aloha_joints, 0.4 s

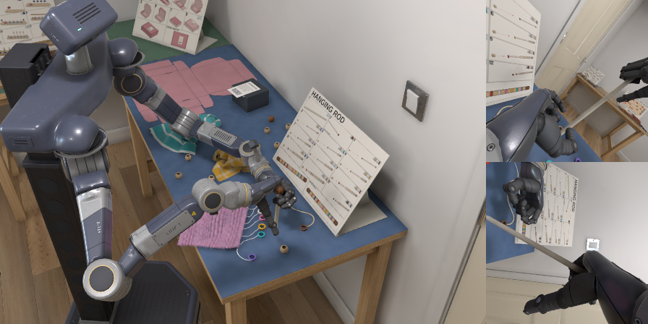R joints 64 60 -75 107 46 -40 -42, 603 -220 1029, 82 -23 -52, 38 90 21, 38, tips 60 -13 115, 20 40 66, 6 40 64, -10 37 59, -15 24 70. L joints 30 37 -69 73 105 -27 5, 553 -82 892, -13 -96 -26, -99 14 -5, 20, tips 16 -22 107, 17 -71 108, 6 -44 74, -10 -40 66, -21 -39 60. Torso joints 543. Base. Camera 560 -1169 1953, -7 77 -63, 100 7 -2
[0.515, 0.642, -1.202, 1.274, 1.832, -0.477, 0.081, 0.21, 0.016, -0.022, 0.107, 0.017, -0.071, 0.108, 0.006, -0.044, 0.074, -0.010, -0.040, 0.066, -0.021, -0.039, 0.060, 1.121, 1.041, -1.303, 1.876, 0.796, -0.699, -0.737, 0.40, 0.060, -0.013, 0.115, 0.020, 0.040, 0.066, 0.006, 0.040, 0.064, -0.010, 0.037, 0.059, -0.015, 0.024, 0.070, 0.543, 0.000, 0.000, 0.000]

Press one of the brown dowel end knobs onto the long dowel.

[0.663, 0.763, -1.306, 1.313, 1.720, -0.643, 0.040, 0.21, 0.016, -0.022, 0.107, 0.017, -0.071, 0.107, 0.006, -0.044, 0.074, -0.010, -0.040, 0.065, -0.021, -0.039, 0.060, 1.120, 1.015, -1.264, 1.793, 0.997, -0.638, -0.671, 0.39, 0.060, -0.013, 0.116, 0.020, 0.040, 0.065, 0.006, 0.040, 0.064, -0.012, 0.040, 0.058, -0.012, 0.024, 0.069, 0.543, 0.000, 0.000, 0.000]
